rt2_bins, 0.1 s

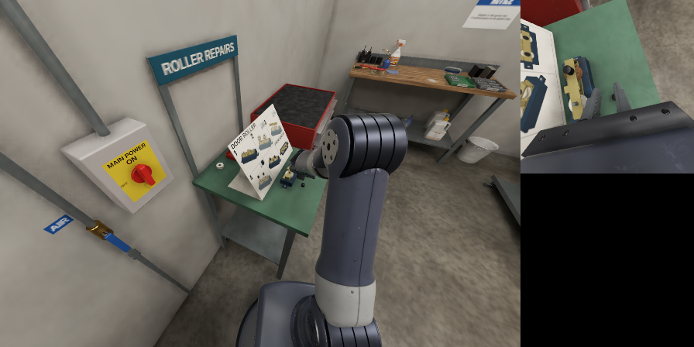R 613 15 78, 54 -22 -81, -36 -93 2, 26. Base. Camera 21 162 669, 69 7 -72, 11 -99 0

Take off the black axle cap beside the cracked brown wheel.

0 140 134 132 128 128 128 180 128 128 128
